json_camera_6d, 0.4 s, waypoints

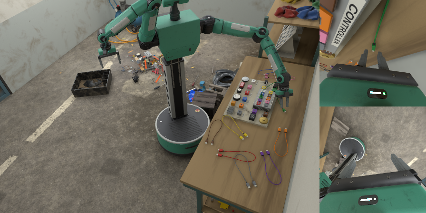R -331 -291 1775, 12 72 68, -95 27 -12, 110. L 923 -6 1931, 15 95 26, 99 -15 -1, 30. Base. Camera 1471, -12 -72 -68
{"right": {"position": [-0.331, -0.291, 1.775], "rotation": [0.277, 0.638, -0.719, -0.953, 0.275, -0.124], "gripper": 0.110}, "left": {"position": [0.923, -0.006, 1.931], "rotation": [-0.032, -0.258, 0.966, 0.989, -0.150, -0.007], "gripper": 0.030}, "base": [0.000, 0.000, 0.000]}

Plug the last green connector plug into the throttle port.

{"right": {"position": [-0.331, -0.290, 1.775], "rotation": [0.277, 0.637, -0.719, -0.953, 0.275, -0.123], "gripper": 0.110}, "left": {"position": [0.928, 0.017, 1.953], "rotation": [-0.075, -0.216, 0.974, 0.982, -0.186, 0.035], "gripper": 0.030}, "base": [0.000, 0.000, 0.000]}
